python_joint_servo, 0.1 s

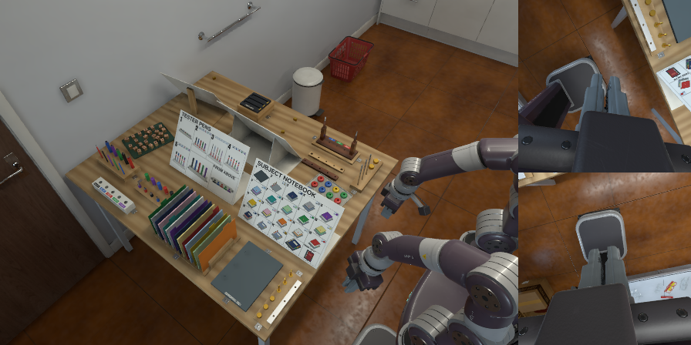R joints -19 -5 18 121 -2 42 20, 341 -97 391, 9 1 -100, 0 -100 -1, 9. L joints -14 -16 15 138 -26 39 90, 293 195 392, 17 24 -96, 82 -57 1, 8. Torso joints 867. Base. Camera 174 660 1420, 45 -45 -77, -74 -67 -3
right.servo_j([-0.331, -0.088, 0.313, 2.105, -0.034, 0.725, 0.356])
right.gripper.move(0.009)
left.servo_j([-0.246, -0.273, 0.271, 2.402, -0.456, 0.680, 1.563])
left.gripper.move(0.008)
torso.move(0.867)
base.move(0.000, 0.000, 0.000)

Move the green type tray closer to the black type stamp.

right.servo_j([-0.330, -0.088, 0.314, 2.105, -0.033, 0.725, 0.354])
left.servo_j([-0.248, -0.272, 0.271, 2.401, -0.456, 0.680, 1.566])
left.gripper.move(0.009)
base.move(-0.005, 0.055, -0.002)
